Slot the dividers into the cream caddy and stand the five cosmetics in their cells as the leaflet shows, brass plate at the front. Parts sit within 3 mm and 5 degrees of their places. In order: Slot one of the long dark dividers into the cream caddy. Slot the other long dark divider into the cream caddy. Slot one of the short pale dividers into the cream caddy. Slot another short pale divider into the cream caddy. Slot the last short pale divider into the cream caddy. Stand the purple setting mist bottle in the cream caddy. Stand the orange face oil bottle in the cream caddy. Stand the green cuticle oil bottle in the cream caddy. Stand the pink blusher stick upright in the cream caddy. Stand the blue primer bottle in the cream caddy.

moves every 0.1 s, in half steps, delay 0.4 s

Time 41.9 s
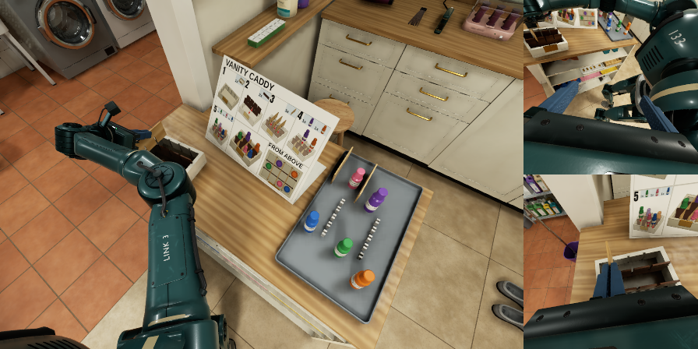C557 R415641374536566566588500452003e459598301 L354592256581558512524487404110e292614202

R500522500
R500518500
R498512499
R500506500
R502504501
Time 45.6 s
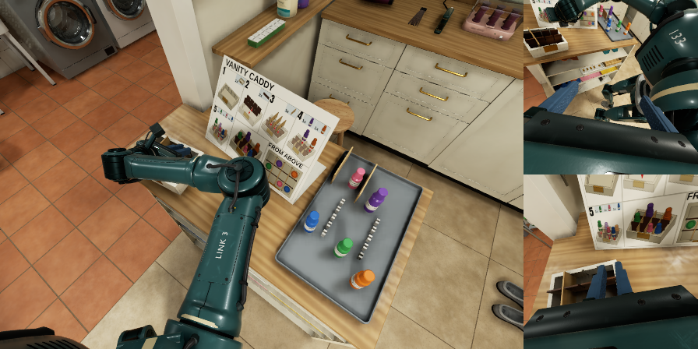C557 R453643357539562568586501450017e502595300 L354592256581558512524487404110e293614202

R605500467
R602500469
R603498473498504499500
R603498475e570490422
R604498477e566492413
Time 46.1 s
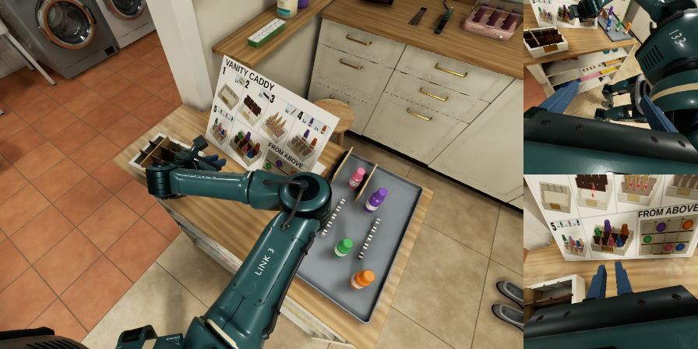C557 R478642348541562567585501448017e528593286 L354592256581558512524487404110e293614202

R606498478501502498500e558494411
R605498480500504500500
R604498484
R606498484500502500500
R606498486501502498500
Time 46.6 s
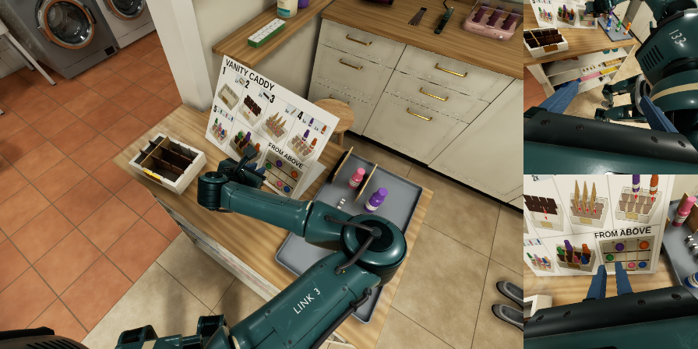C557 R510642340543562566584500446017e547591263 L354592256581558512524487404110e292614202

R605498488501504498500
R605498488
R606498486500502500500
R606498486
R606498486500502500500e500502450
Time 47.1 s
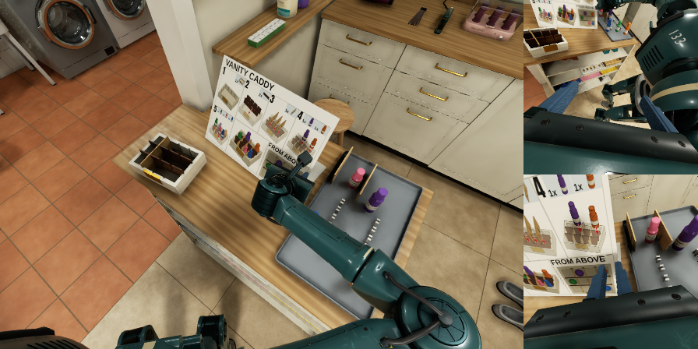C557 R539641336544562565583500444017e555591240 L354592256581558512524487404110e292614202

R597510488e499504466
R584530488500502500500e499504481
R560542492
R528542496
R507528498
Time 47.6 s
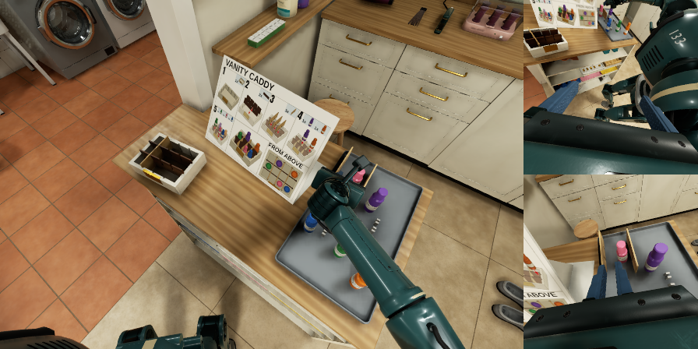C557 R567642333545562564582500442017e557591226 L354592256581558512524487404110e292614202

R500514500500502500500
R500506500
R500502500
hold
hold
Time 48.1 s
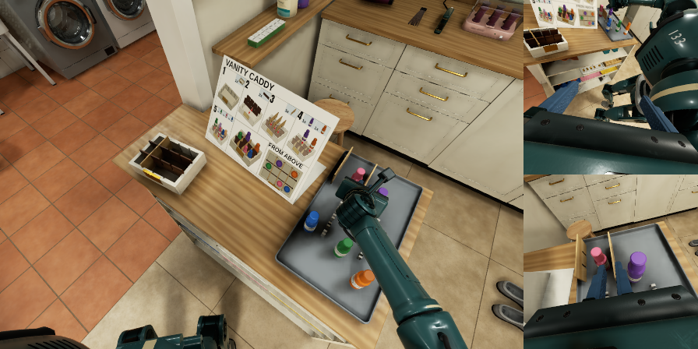C557 R576650331546562564581500442017e557591226 L354592256581558512524487404110e292614202

R503514503
R509530507
R512536510501500498500
R509534511
R506530508
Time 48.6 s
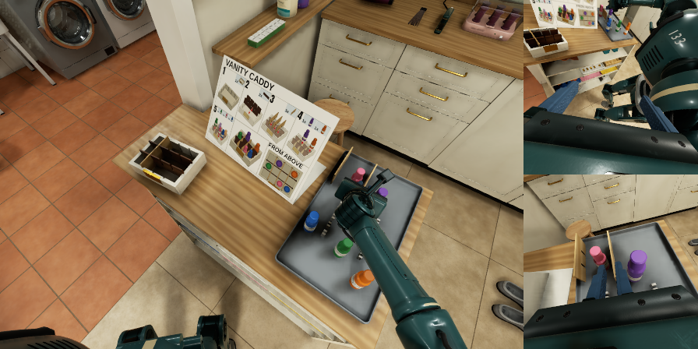C557 R576651332546562564581500441017e557591227 L354592256581558512524487404110e292614202

R504522507
R503512505
R501506502
hold
hold
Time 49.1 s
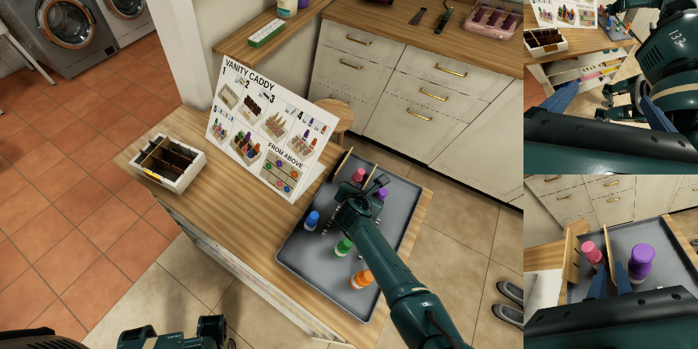C557 R578660334547561564581499441017e557592233 L354592256580558512524487404110e292614202

hold
R500500500500502500483
hold
R500500500
hold
hold
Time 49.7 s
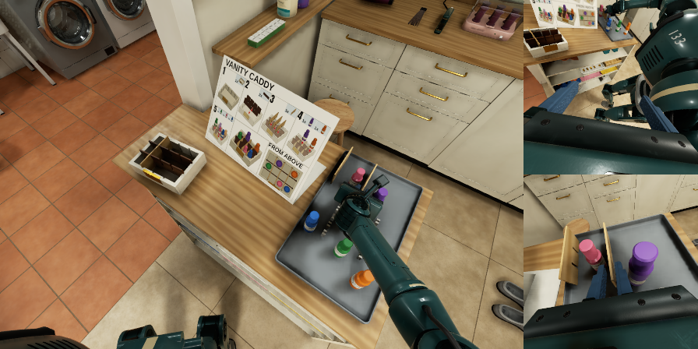C557 R578661334547561563581499441011e556592233 L354592256580558512524487404110e292614202

hold
R500486500
R500462500
R498434499
R496412499
R490402497
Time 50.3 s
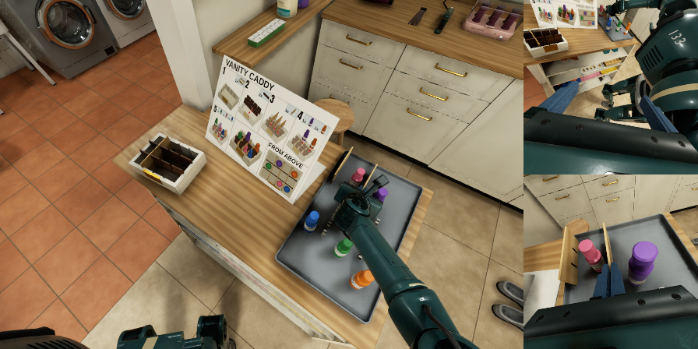C557 R578661334547561563581499441003e556592233 L354592256580558512524487404110e292614202

R483400495
R469402491500498500500e498504477
R456406488e499508481
R440418483
R425436477
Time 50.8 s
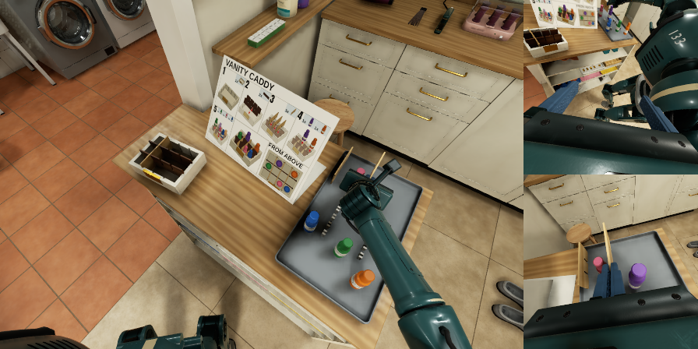C557 R576637334547561563580499441003e557591225 L354592256580558512524487404110e292614202

R414456474500498500500
R404472473
R400488472
R398500471499498502500
R397508475
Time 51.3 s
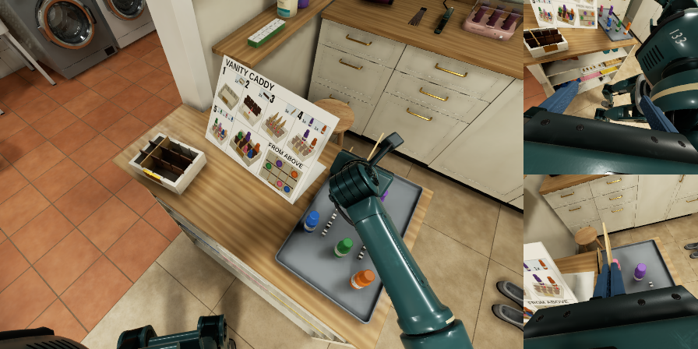C557 R561617329546561564581499442003e557592222 L354592256580558512524487404110e293614202

R396512479
R394514485498498501500
R394516493
R394516499
R394514508500498500500
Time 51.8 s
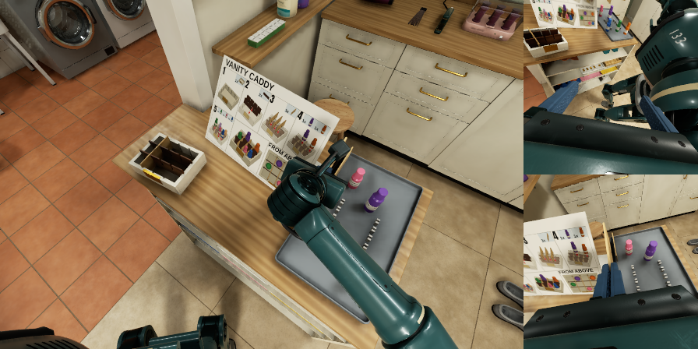C557 R533615321545562565582500443003e557590231 L354592256580558512524487404110e293614202

R396514514499496502500e451488623 Le499500502
R397516521
R399514528500498500500
R400518532498496501500e419492602
R402518537e417470587
